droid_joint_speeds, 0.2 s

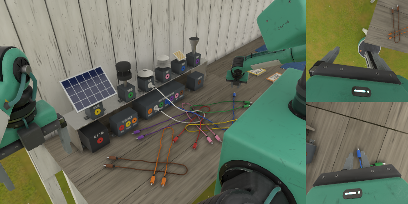R joints 95 83 -122 89 57 -58 89, 510 -726 79, 20 -46 -87, -91 -41 1, 24. L joints 120 74 -85 118 -66 115 -130, 413 388 453, 0 1 -100, 0 -100 -1, 110. Torso joints 726. Base. Camera 18 453 814, 58 -58 -57, -73 -68 -5

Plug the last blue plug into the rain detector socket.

[-0.14, -0.08, -0.03, -0.13, 0.01, 0.15, 0.09, 0.78, 0.00, 0.00, 0.00, 0.00, 0.00, 0.00, 0.00, 0.00, 0.000, 0.000, 0.000, 0.00]
